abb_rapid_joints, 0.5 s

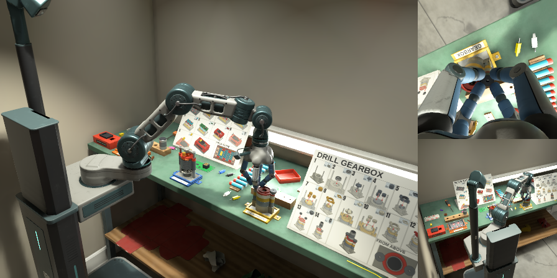R joints 59 2 36 71 -1 73 -82, 374 -551 120, 1 0 -100, 93 37 1, 19, tips 0 -19 157, 19 0 157, 0 19 157, -19 0 157. Torso joints 577. Base. Camera -603 -1081 791, 72 56 -41, 62 -78 1
MoveAbsJ [58.9,2.2,35.9,70.9,-1.0,73.1,-81.6], vmax, fine, tool0;
g_MoveTo 19.0;
Set_thumb [0.0,-18.7,156.9];
Set_index [19.3,0.0,157.2];
Set_middle [0.0,19.3,156.8];
Set_ring [-18.7,0.0,156.7];
Set_torso [576.9];
Set_base [0.0,0.0,0.0];

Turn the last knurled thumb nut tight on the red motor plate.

MoveAbsJ [50.8,12.8,36.9,69.2,-0.1,74.0,-19.9], vmax, fine, tool0;
g_MoveTo 4.0;
Set_thumb [0.0,-10.8,153.5];
Set_index [6.7,0.0,151.0];
Set_middle [0.0,6.5,150.8];
Set_ring [-6.4,0.0,150.8];
